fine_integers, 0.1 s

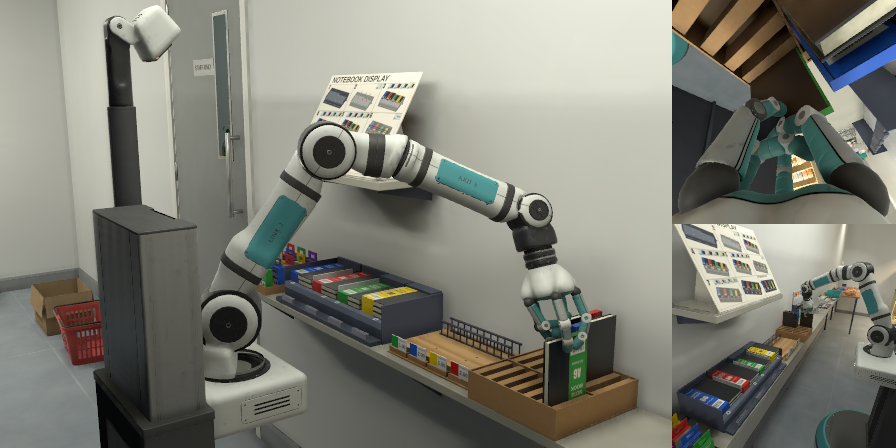R 570 -355 164, 0 -37 -93, 0 -93 37, 17, tips 0 -8 145, -15 4 116, 11 18 146, -11 18 146, 20 8 90. Base. Camera -465 -1173 637, 54 82 -19, 84 -55 -2
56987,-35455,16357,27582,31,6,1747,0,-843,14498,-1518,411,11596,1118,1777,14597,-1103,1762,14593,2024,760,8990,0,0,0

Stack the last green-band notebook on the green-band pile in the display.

56948,-35321,20169,27549,30,-18,209,0,881,13310,-1749,585,11230,366,475,13774,-350,460,13769,2015,657,9369,-4,-2,2
